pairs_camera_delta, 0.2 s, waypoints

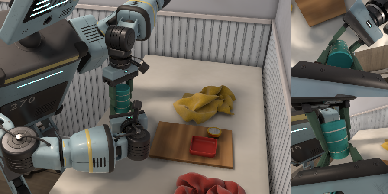R -80 34 1100, -28 -48 83, 96 -14 25, 55. L -79 5 1081, -2 87 50, -69 35 -64, 56. Base. Camera 719, 1 -86 -50

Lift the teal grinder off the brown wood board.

R: position x=+0 y=+0 z=+0 rotation rx=+0.5 ry=+4.6 rz=+2.1 grip=-10 | L: position x=+1 y=-1 z=-1 rotation rx=+0.7 ry=-24.3 rz=-14.8 grip=-11 | base forward=+0 left=+0 turn_left=+0.0
